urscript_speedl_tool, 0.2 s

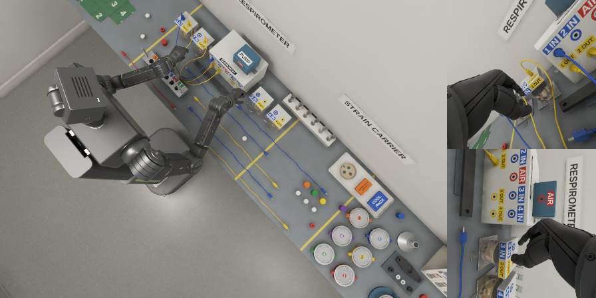R 99 1270 438, 65 75 -8, 17 -4 98, 12, tips 13 22 105, 13 56 106, 5 36 63, -9 34 55, -18 33 50. L -206 1299 695, 20 87 44, -59 47 -66, 13, tips 13 -22 104, 12 -57 105, 5 -36 62, -8 -34 56, -18 -33 50. Base. Camera 1428, 0 99 14, 100 0 0

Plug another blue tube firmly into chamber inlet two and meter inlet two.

speedl(in_tool([0.003, 0.004, -0.003, 0.00, 0.00, 0.00]), a=5) # right
rq_move(218) # right
set_thumb([0.000, 0.000, 0.000]) # right
set_index([0.000, 0.000, 0.000]) # right
set_middle([0.000, 0.000, 0.000]) # right
set_ring([0.000, 0.000, 0.000]) # right
set_little([0.000, 0.000, 0.000]) # right
speedl(in_tool([-0.004, 0.000, 0.002, 0.00, 0.00, 0.00]), a=5) # left
rq_move(216) # left
set_thumb([0.000, 0.000, 0.000]) # left
set_index([0.000, 0.000, 0.000]) # left
set_middle([0.000, 0.000, 0.000]) # left
set_ring([0.000, 0.000, 0.000]) # left
set_little([0.000, 0.000, 0.000]) # left
set_base([-0.001, -0.014, 0.00])
